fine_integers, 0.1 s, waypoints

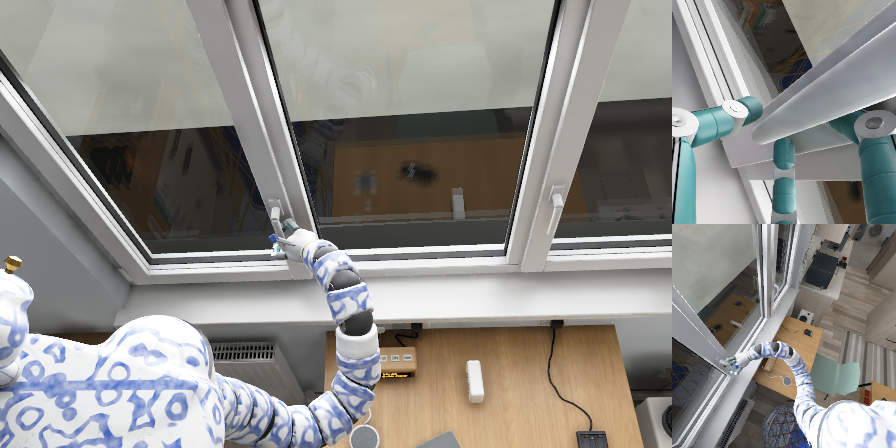R 638 -279 1278, 63 58 -52, 71 -70 8, 31, tips 0 -26 145, 18 9 146, -21 12 147. Camera -214 -609 2613, 55 12 -83, 3 -99 -12
63770,-27950,127780,-22759,-10207,-13340,3124,0,-2635,14490,1807,930,14551,-2085,1227,14665

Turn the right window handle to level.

61828,-28999,128770,-22000,-9511,-13538,3435,0,-2523,14566,2456,1570,14744,-2083,1193,14684
